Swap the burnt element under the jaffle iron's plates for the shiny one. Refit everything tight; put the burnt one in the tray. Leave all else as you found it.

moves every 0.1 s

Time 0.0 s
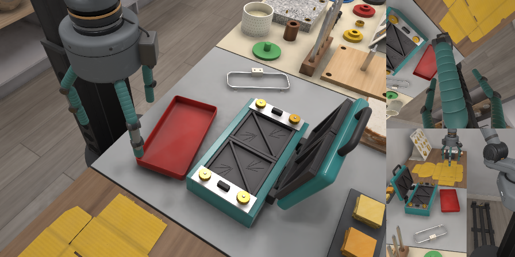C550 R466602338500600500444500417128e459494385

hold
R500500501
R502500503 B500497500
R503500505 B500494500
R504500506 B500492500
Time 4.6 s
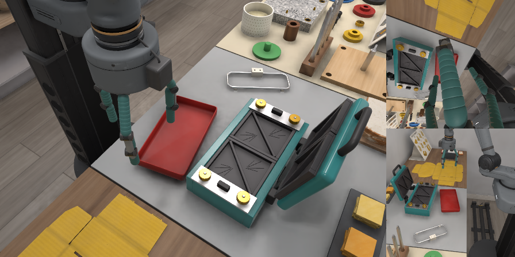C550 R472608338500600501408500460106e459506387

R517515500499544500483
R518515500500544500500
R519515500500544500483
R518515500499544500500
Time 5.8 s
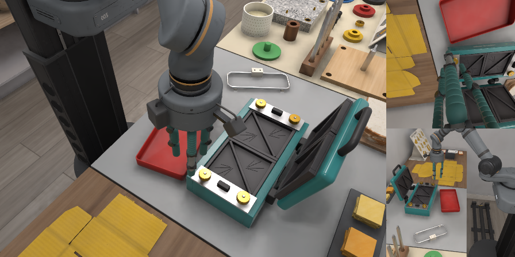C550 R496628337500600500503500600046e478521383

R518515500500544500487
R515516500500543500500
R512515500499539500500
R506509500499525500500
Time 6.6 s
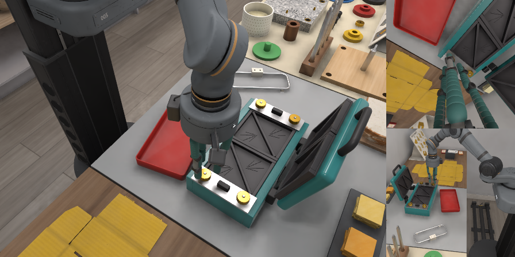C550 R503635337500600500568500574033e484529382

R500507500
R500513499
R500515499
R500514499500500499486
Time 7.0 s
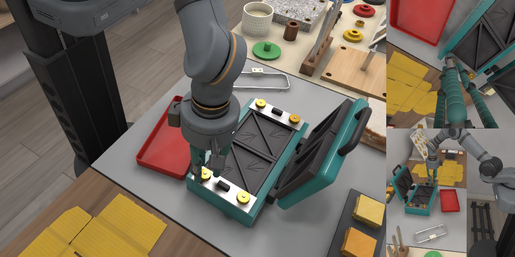C550 R503640337500600500568500574033e484531381

R500508500
R500502501500500500500
hold
hold
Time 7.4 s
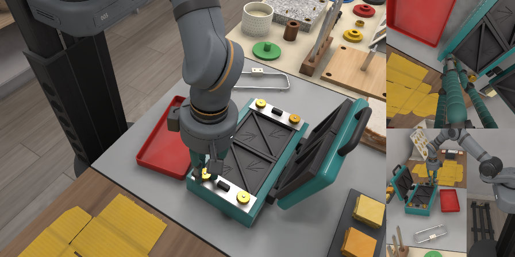C550 R503642337500600500568500574026e485532380

hold
R501499500500500500490
hold
R501499500500496500500
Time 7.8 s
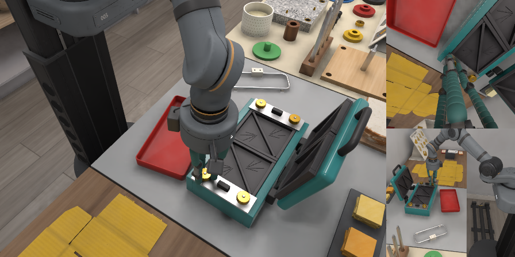C550 R503642337500600500568500574025e485532380

R501499500500477500500
R501499500500455500500
R501499500500445500500
R501499500500444500500
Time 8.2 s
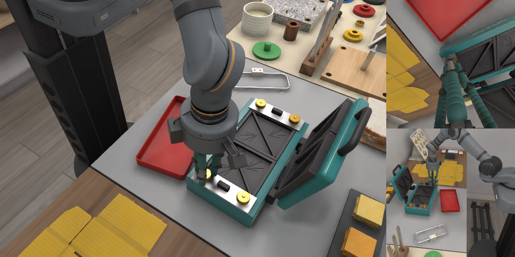C550 R503642337500600500520500598025e484531379

R501499501500444499500
R500499501500444499500
R500499501500444499500
R500499501500444499500
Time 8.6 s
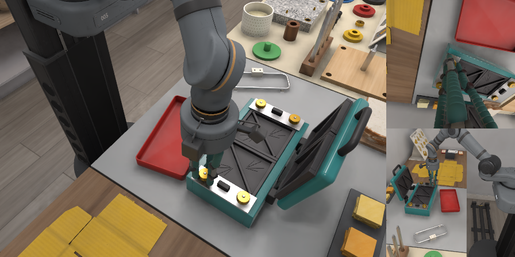C550 R503642337500600500440500580025e484530377

R500499501500444499500
R500499501500445500500
R500499501500445500500
R500499501500444500500
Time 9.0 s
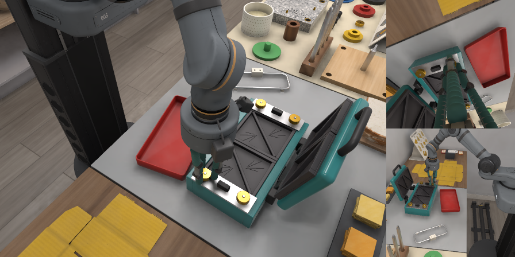C550 R503642337500600500400500509025e483528376

R500499501500444500500
R500499501500444500500
R499499501500444500500
R499499501500444500500
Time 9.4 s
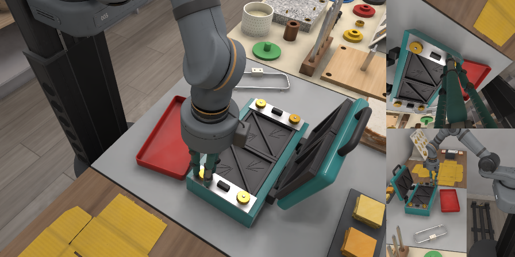C550 R503642337500600500427500432025e482527374

R499499501500445500500
R499499500500444500500
R499499500500444500500
R499499500500445500500
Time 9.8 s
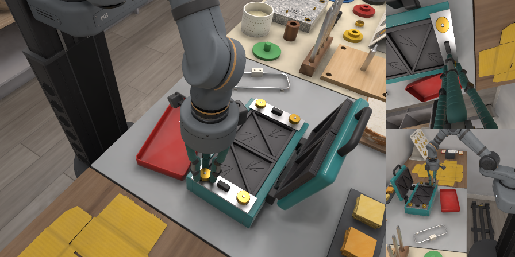C550 R503642337500600500502500400025e481526373

R500499500500445500500
R500499500500444500500
R500499500500444500500
R500499500500444500500
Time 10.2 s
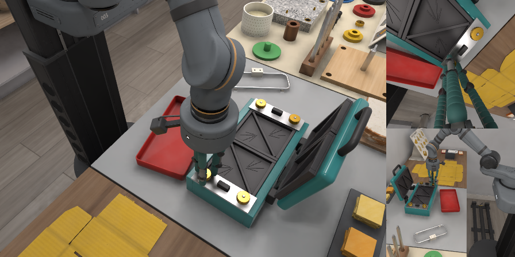C550 R503642337500600500576500435025e479526371

R500499500500444500500
R500499500500448500500
R500499500500468500500
R500499500500488500500
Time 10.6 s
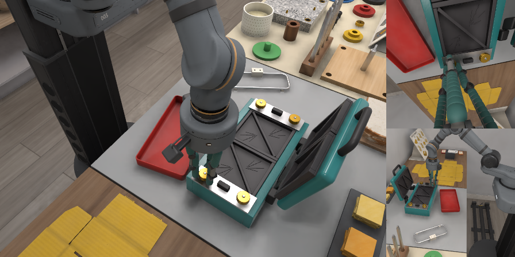C550 R503642337500600500600500498025e478527371

hold
hold
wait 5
R500498501500501500510
R500498501500500500508
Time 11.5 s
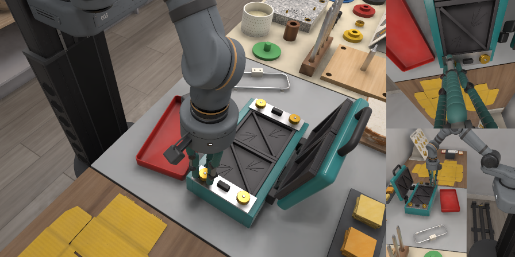C550 R503642337500600500600500500025e478526371

R500498501500500500500
R500500500
R500501500500513500500
R500501500500536500500
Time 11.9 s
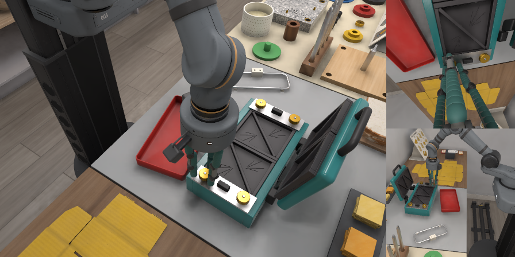C550 R503641337500600500600500492033e478526371

R500500500500553500500
R500500500500558500500
R500500500500558500500
R500500500501558500500
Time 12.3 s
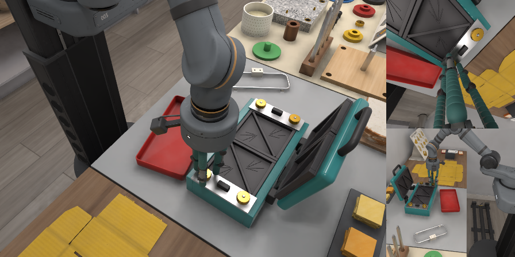C550 R503641337500600500562500422033e479526372

R500500500501558500500
R500500500500558500500
R500500500500558500500
R500500500500558500500
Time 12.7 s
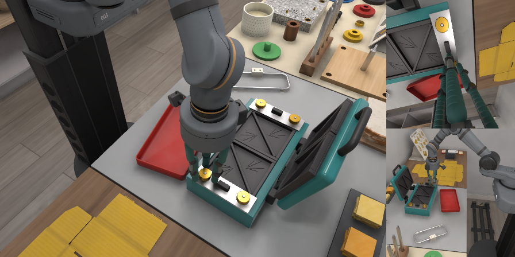C550 R503641337500600500480500402033e480526373

R500500500500558501500
R500500500500558501500
R500500500500557500500
R500500500500558500500
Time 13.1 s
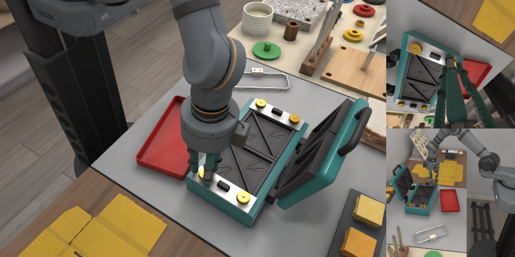C550 R503641337500600500412500453033e482527374

R500500500500558500500
R500500500500558500500
R500500500500558500500
R500500500500558501500
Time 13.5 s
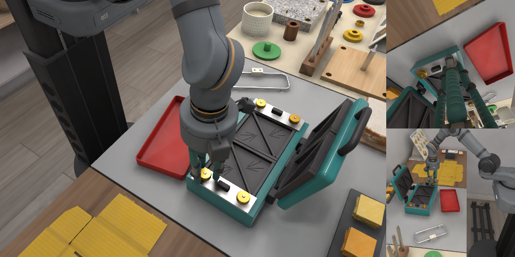C550 R503641337500600500407500537033e483528376

R500500500500557501500
R500500500500557500500
R500500499499558500500
R500500500500558500500e502506509
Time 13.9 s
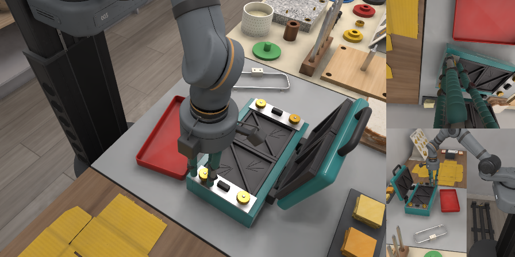C550 R503641337500600500468500595033e484529378

R500500501500545500486
R501500501500522501500
hold
hold
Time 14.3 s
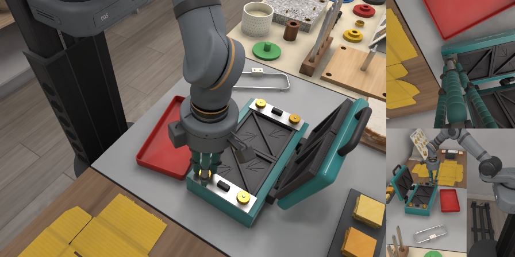C550 R503641337500600500510500600026e484531379

R501500500
hold
R501500500500499500490
hold
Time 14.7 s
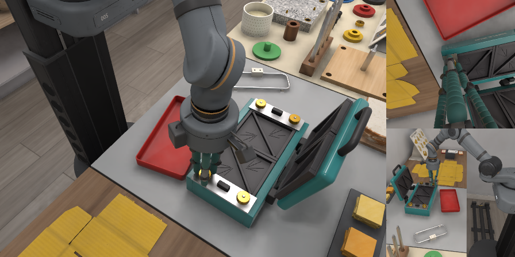C550 R503641337500600500509500600025e484531379

R501500500500487499500
R501500500500464499500
R501500500500447500500
R501500501500442500500
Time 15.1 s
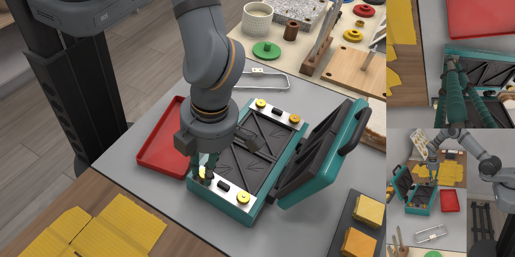C550 R503641337500600500463500593025e484530378

R501500501500442499500
R501500501500443499500
R501500501500443500500
R500500501500442500500
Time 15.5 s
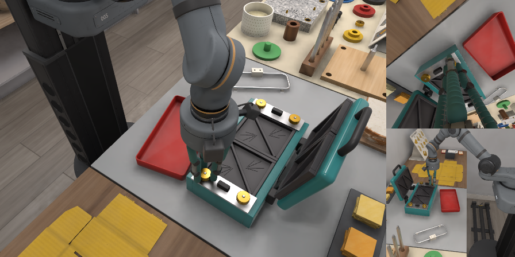C550 R503641337500600500405500532025e483528377

R500500501500442500500
R500500501500442500500
R500500501500442500500
R500500501500442500500
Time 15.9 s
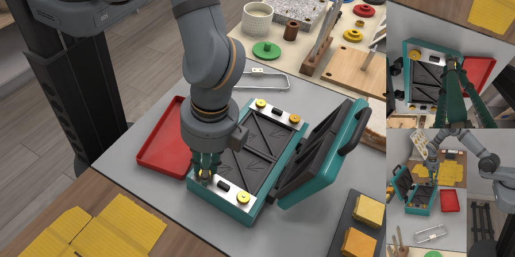C550 R503641337500600500415500448025e482527375

R500500501500442500500
R500500501500442500500
R500500501500442500500
R500500501500442500500
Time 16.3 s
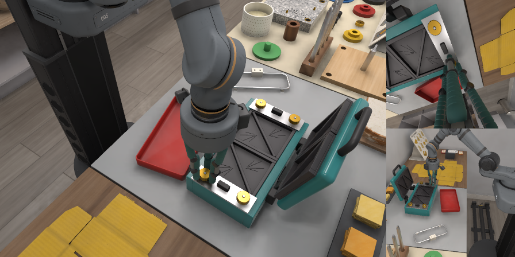C550 R503641337500600500485500401025e481526373

R499500501500442500500
R499500501500442500500
R499500501500442500500
R500500501500442500500
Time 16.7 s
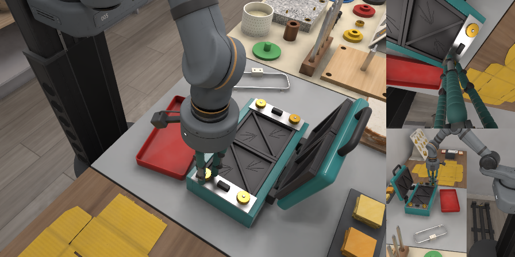C550 R503641337500600500566500425025e479526372

R500500501500442500500
R500500500500442500500
R500500500500455500500
R500500500500478500500
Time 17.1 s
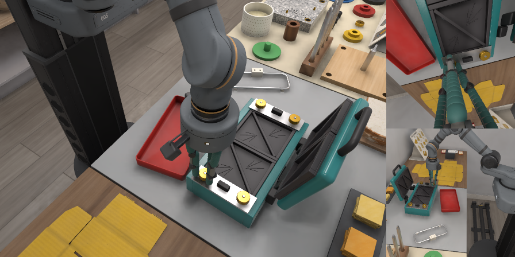C550 R503641337500600500600500495025e478526371

hold
hold
R500500500500501500510
R500500500500501500508
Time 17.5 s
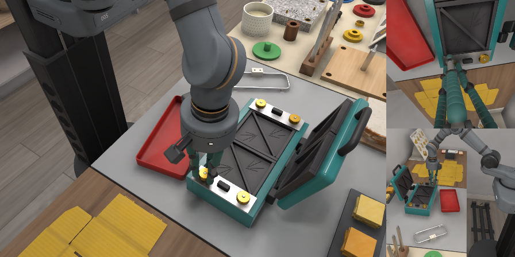C550 R503641337500600500600500500026e478526371

R500500500500500500500
R500500500
R500500500500504500500
R500500500500524500500
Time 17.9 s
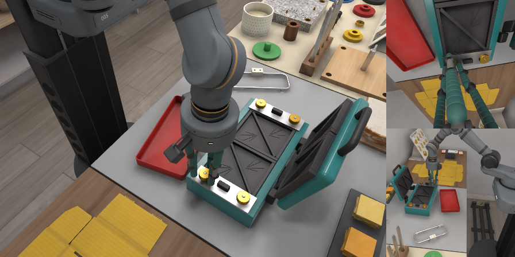C550 R503641337500600500600500498033e478526371

R500500500500546500500
R500500500500556500500
R500500500500558500500
R500500500500558500500
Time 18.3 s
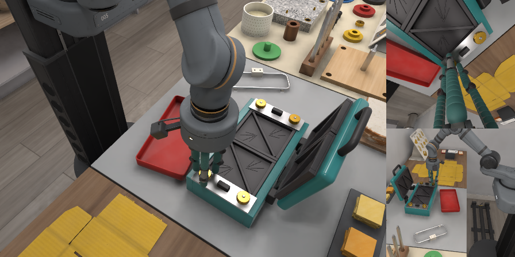C550 R503641337500600500570500429033e479526372

R500500500500558500500
R500500500500558500500
R500500500500558500500
R500500500500558500500
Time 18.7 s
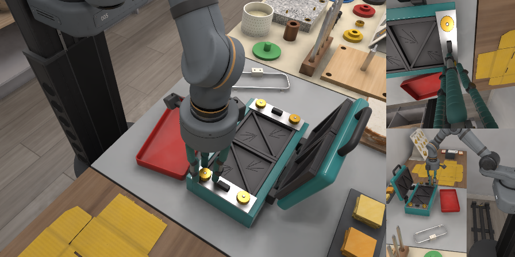C550 R503641337500600500491500400033e480526373

R500500500501558500500
R500500500501558500500
R500500500500558500500
R500500500500558501500
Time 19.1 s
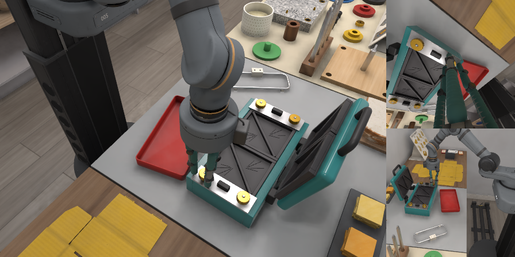C550 R503641337500600500418500443033e481527374

R500500500500558501500
R500500500500558500500
R500500500500558500500
R500500500500558500500
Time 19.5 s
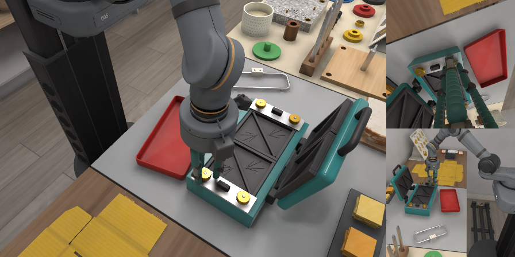C550 R503641337500600500404500526033e483528376

R500500500500558501500
R500500500500558501500
R501500500499558500500
R500500500499558500500
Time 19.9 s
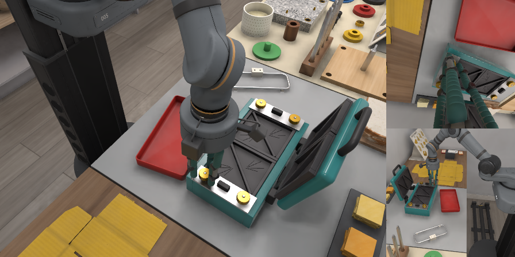C550 R503641337500600500458500591033e484529378

R500500500500554500486
R500500500500533500500
R500500500500512500500
hold
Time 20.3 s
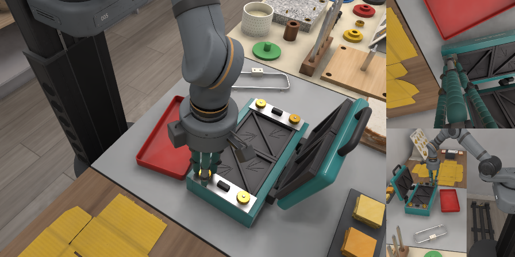C550 R503641337500600500509500600026e484530379

hold
hold
R501500500500500500490
hold
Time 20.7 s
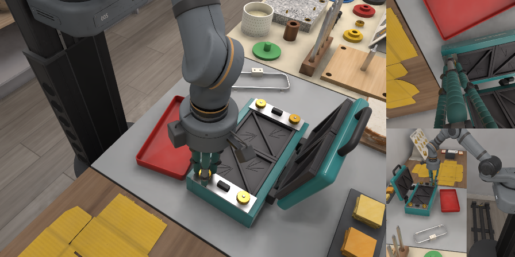C550 R503641337500600500509500600025e484530379

R501500500500496500500
R501500500500476500500
R501500500500454500500
R501500500500443500500
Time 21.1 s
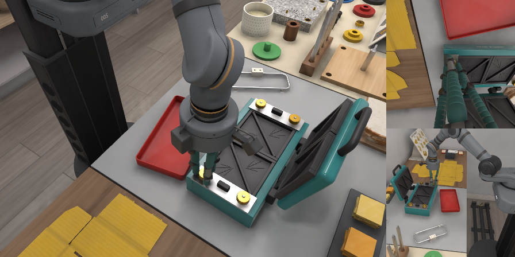C550 R503641337500600500475500597025e484530378

R501500500500441500500
R501500500500442500500
R501500500500442500500
R501500501500442500500
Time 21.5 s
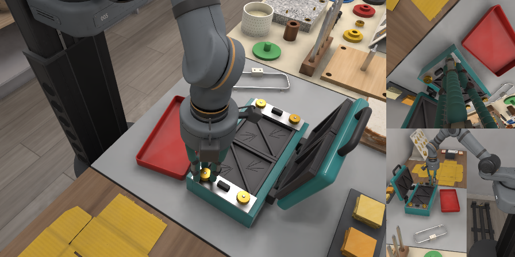C550 R503641337500600500409500542025e483528376

R501500501500442500500
R501500501500442500500
R501500501500442500500
R500500501500442500500
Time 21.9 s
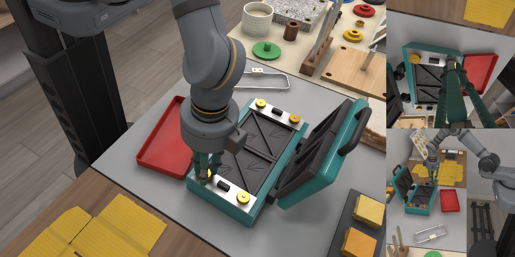C550 R503641337500600500409500458025e482527374

R500500501500442500500
R500500501500442500500
R500500501500442499500
R500500501500442499500
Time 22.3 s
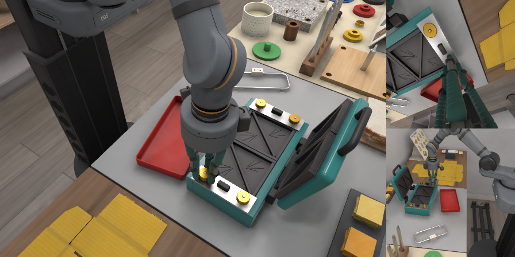C550 R503641337500600500474500403025e481526373

R500500501500442500500
R500500501500442500500
R500500501500442500500
R500500501500442500500
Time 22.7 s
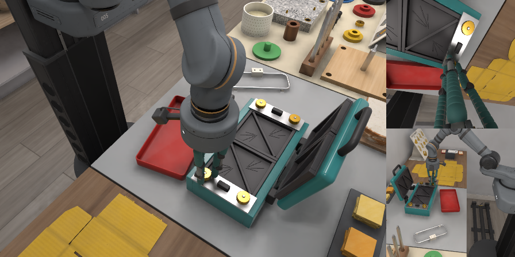C550 R503641337500600500557500418025e479526372

R499500501500442500500
R499500501500442500500
R499500501500446500500
R500500501500466500500
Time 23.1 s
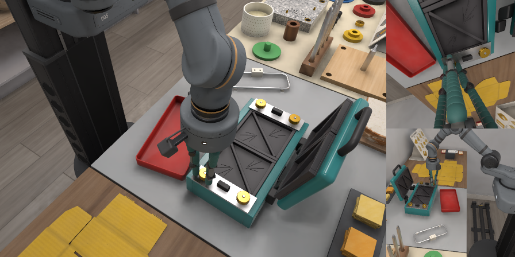C550 R503641337500600500599500489025e478526371

R500500500500488500500
hold
hold
R500500500500500500510
